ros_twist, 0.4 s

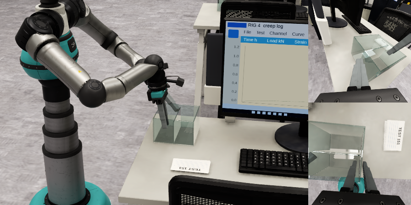R 438 -77 81, 17 -1 -99, -4 -100 0, 18. L 453 76 72, 67 -55 -50, -46 -84 29, 0. Camera 728 -1702 927, -18 89 -42, 98 19 -2

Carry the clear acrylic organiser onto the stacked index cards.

right_twist: {linear: {x: 0.002, y: 0.002, z: -0.007}, angular: {x: -0.01, y: -0.02, z: -0.01}}
right_gripper: {position: 0.000}
left_twist: {linear: {x: -0.007, y: -0.023, z: -0.003}, angular: {x: 0.00, y: 0.00, z: 0.00}}
left_gripper: {position: 0.000}
